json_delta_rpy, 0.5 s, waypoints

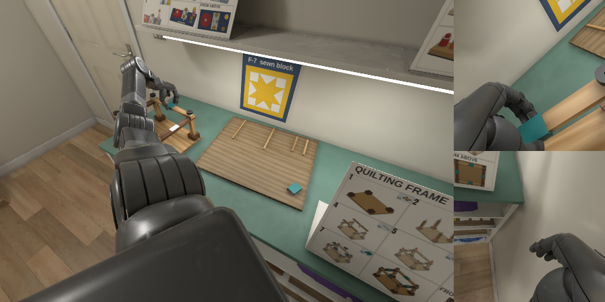R 277 -375 205, -25 4 -97, 95 -16 -26, 96, tips 15 -12 123, 21 106 124, 4 106 125, -13 107 122, -28 104 102. L 149 859 152, 0 2 -100, -90 -43 0, 27, tips 15 -24 124, 24 -66 125, 6 -66 125, -10 -43 56, -22 -42 51. Base. Head 62 46. Camera 28 74 618, 32 61 -72, 88 -47 0

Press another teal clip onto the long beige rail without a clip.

{"right": {"position": {"x": -0.6, "y": -1.1, "z": -0.3}, "rotation": {"roll": 0.1, "pitch": 0.0, "yaw": 0.0}}, "left": {"position": {"x": 0.2, "y": -0.1, "z": 1.4}, "rotation": {"roll": 0.1, "pitch": -0.1, "yaw": -0.1}, "grip": 0.13, "thumb": {"thumb_x": 3.5, "thumb_y": -31.7, "thumb_z": -11.0}, "index": {"index_x": -1.4, "index_y": 13.2, "index_z": -4.2}, "middle": {"middle_x": -1.0, "middle_y": 13.3, "middle_z": -5.4}, "ring": {"ring_x": -0.2, "ring_y": 0.2, "ring_z": -0.1}, "little": {"little_x": 0.3, "little_y": 0.0, "little_z": -0.1}}, "base": {"forward": -0.1, "left": -0.1, "turn_left": 0.0}}
